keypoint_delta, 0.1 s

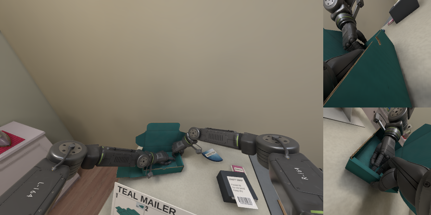R 93 613 384, 1 100 1, -100 1 -8, 7, tips 12 25 105, 14 50 104, 5 38 50, -8 36 48, -18 35 44. L 28 648 357, 26 96 13, -87 29 -40, 0, tips 28 -66 79, 24 -92 102, 5 -34 54, -8 -32 49, -19 -32 46. Base. Camera 1449, 0 55 83, 100 0 0

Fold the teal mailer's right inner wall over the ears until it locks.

R500508500493500497506499498t501510497i500499500m500500504r500500500l500500500 L500501501500499500500499500t500500501i500499500m500500500r500500500l500500501 B500500500
